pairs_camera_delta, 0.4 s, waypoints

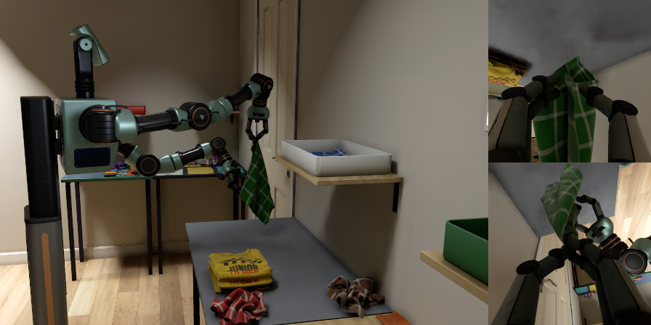R 48 -100 1784, -8 87 48, -100 -9 0, 0, tips 0 -4 144, 12 4 146, -12 4 147. L -1 120 1854, 50 81 -31, 66 -13 74, 25, tips 0 21 145, 12 -21 147, -12 -21 147. Base. Camera 1413, 1 -98 -18

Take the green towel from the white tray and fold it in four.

R: position x=+0 y=+0 z=+0 rotation rx=+0.0 ry=-0.1 rz=+0.0 thumb thumb_x=+0 thumb_y=+23 thumb_z=-14 index index_x=+0 index_y=-18 index_z=-10 middle middle_x=+0 middle_y=-19 middle_z=-11 | L: position x=+0 y=+0 z=+0 rotation rx=-0.1 ry=+0.1 rz=+0.1 grip=-15 thumb thumb_x=+0 thumb_y=-8 thumb_z=+0 index index_x=+0 index_y=+8 index_z=+0 middle middle_x=+0 middle_y=+8 middle_z=+0 | base forward=+0 left=+0 turn_left=+0.0
